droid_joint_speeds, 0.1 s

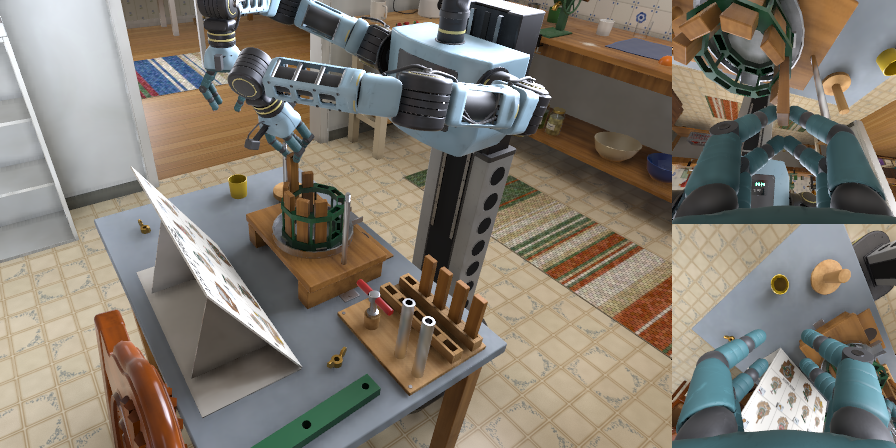R joints 119 48 -104 89 -71 98 76, 503 -249 291, 0 0 -100, -81 59 0, 36, tips 19 -26 131, 19 26 131, -19 26 131, -19 -26 131. L joints 104 3 -99 55 -46 103 -18, 446 -24 253, -49 -13 -86, 30 -95 -2, 6, tips 19 10 130, 19 -12 131, -19 -5 128, -19 5 128. Torso joints 629. Base. Camera 908 786 734, -47 -66 -59, -83 56 4

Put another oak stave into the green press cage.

[0.00, 0.00, 0.00, 0.01, 0.00, 0.00, 0.00, 0.67, 0.000, 0.000, 0.000, 0.000, 0.000, 0.000, 0.000, 0.000, 0.000, 0.000, 0.000, 0.000, -0.13, 0.05, -0.06, 0.12, -0.08, -0.16, -0.02, 1.00, 0.000, 0.000, 0.000, 0.000, 0.000, 0.000, 0.000, 0.000, 0.000, 0.000, 0.000, 0.000, 0.000, 0.000, 0.000, 0.00]
